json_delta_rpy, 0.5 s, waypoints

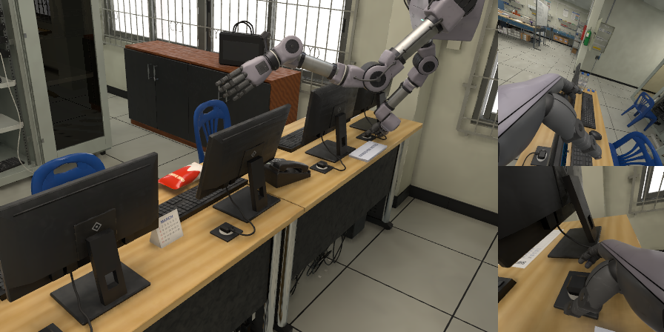R 78 -510 33, 60 -42 -69, -59 -81 -2, 79, tips 15 0 124, 25 94 126, 5 94 125, -11 40 66, -27 37 59. L 749 389 510, 78 -22 -59, -28 -96 -1, 96, tips 15 12 123, 26 -105 124, 5 -106 125, -16 -106 122, -40 -102 103. Base. Camera 609 1799 894, 4 -90 -43, -100 -6 4

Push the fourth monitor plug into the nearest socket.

{"right": {"position": {"x": -60.4, "y": 53.1, "z": 72.7}, "rotation": {"roll": -2.4, "pitch": -2.6, "yaw": 1.2}, "thumb": {"thumb_x": -0.1, "thumb_y": 0.0, "thumb_z": 0.0}, "index": {"index_x": -0.2, "index_y": 0.0, "index_z": 0.0}, "middle": {"middle_x": 0.0, "middle_y": 0.8, "middle_z": -0.3}, "ring": {"ring_x": -0.3, "ring_y": 0.0, "ring_z": 0.1}, "little": {"little_x": -0.4, "little_y": 0.4, "little_z": -0.3}}, "left": {"position": {"x": 0.0, "y": 0.0, "z": -0.1}}, "base": {"forward": 0.1, "left": 0.1, "turn_left": 0.0}}
